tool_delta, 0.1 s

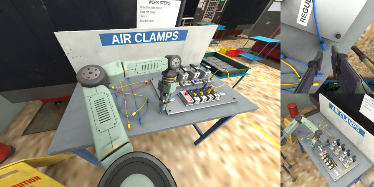R 135 437 350, -8 92 -37, 62 -25 -75, 20. Base. Head -4 44. Camera 493, 0 69 72, 100 0 0

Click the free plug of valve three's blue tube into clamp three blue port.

R500500500500500500504 B500500500
